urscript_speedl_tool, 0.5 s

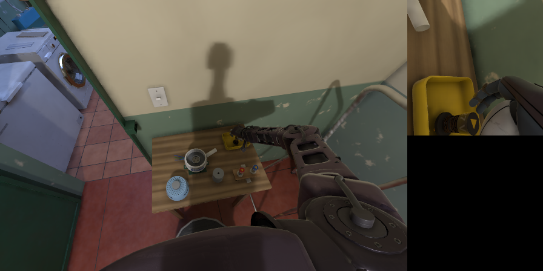R 195 727 484, 25 94 24, -73 2 68, 44, tips 12 11 104, 20 68 105, 5 67 105, -8 34 51, -18 34 46. Base. Head -13 56. Camera 796, 0 82 57, 100 0 0

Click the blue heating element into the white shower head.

speedl(in_tool([0.008, -0.083, -0.092, 0.01, 0.16, 0.07]), a=5)
rq_move(115)
set_thumb([0.000, 0.000, 0.000])
set_index([0.000, 0.000, 0.000])
set_middle([0.000, 0.000, 0.000])
set_ring([0.000, 0.001, 0.005])
set_little([0.000, -0.001, 0.003])
set_base([0.000, 0.000, 0.000])
set_head([0.00, 0.00])
